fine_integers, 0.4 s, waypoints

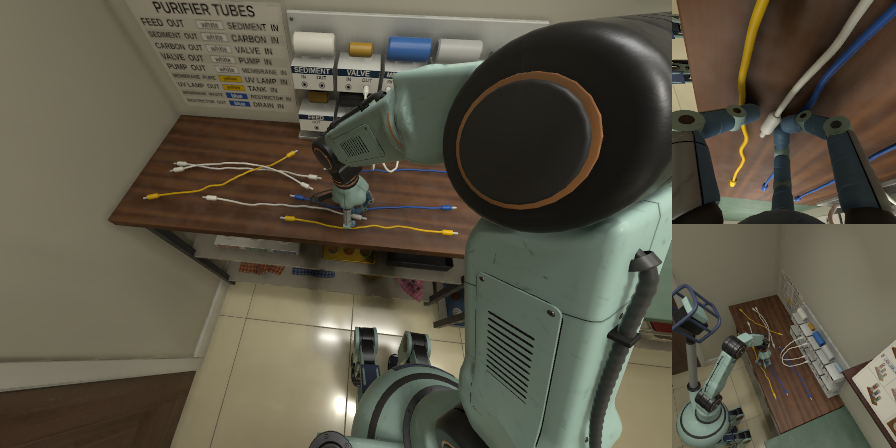R 406 194 10, 6 -22 -97, 98 -15 9, 16, tips 0 -37 138, 6 2 137, -6 0 136. Base. Head 6 60. Camera 44 216 566, 49 5 -87, 10 -100 0
40580,19418,1022,22390,18964,-1454,1629,0,-3660,13790,561,170,13667,-597,31,13643,0,0,0,982,10518

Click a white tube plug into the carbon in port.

40719,19443,-466,22433,18946,-1325,0,0,-3108,13269,1,-19,13308,30,8,13261,17,4,-1,975,10502
